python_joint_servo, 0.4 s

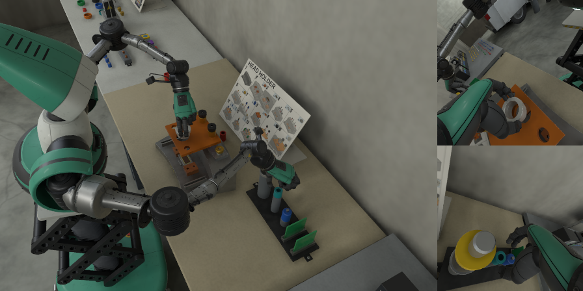R joints 103 39 -101 75 63 -65 64, 676 -235 167, -1 0 -100, 95 -33 -1, 48, tips 15 15 124, 24 78 125, 7 78 125, -10 40 66, -21 39 60. L joints 113 54 -101 115 123 -58 -42, 406 71 224, 0 0 -100, 8 100 0, 50, tips 15 -15 124, 24 -79 126, 6 -80 125, -10 -43 56, -22 -42 51. Torso joints 242. Base. Camera 277 -881 1168, 18 65 -74, 96 -28 -1
right.servo_j([1.790, 0.679, -1.764, 1.317, 1.099, -1.128, 1.122])
right.gripper.move(0.048)
right.move_thumb(0.015, 0.015, 0.124)
right.move_index(0.024, 0.078, 0.125)
right.move_middle(0.007, 0.078, 0.125)
right.move_ring(-0.010, 0.040, 0.066)
right.move_little(-0.021, 0.039, 0.060)
left.servo_j([1.973, 0.946, -1.764, 1.999, 2.144, -1.019, -0.740])
left.gripper.move(0.050)
left.move_thumb(0.015, -0.015, 0.124)
left.move_index(0.024, -0.079, 0.126)
left.move_middle(0.006, -0.080, 0.125)
left.move_ring(-0.010, -0.043, 0.056)
left.move_little(-0.022, -0.042, 0.051)
torso.move(0.242)
base.move(0.000, 0.000, 0.000)

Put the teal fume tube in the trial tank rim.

right.servo_j([1.751, 0.680, -1.768, 1.319, 1.073, -1.089, 1.141])
right.move_thumb(0.015, 0.016, 0.124)
right.move_index(0.024, 0.079, 0.125)
right.move_ring(-0.010, 0.040, 0.065)
right.move_little(-0.021, 0.039, 0.059)
left.servo_j([1.963, 0.965, -1.771, 2.024, 2.124, -1.002, -0.741])
left.gripper.move(0.035)
left.move_thumb(0.018, -0.050, 0.114)
left.move_index(0.022, -0.061, 0.123)
left.move_middle(0.006, -0.062, 0.121)
left.move_ring(-0.010, -0.044, 0.055)
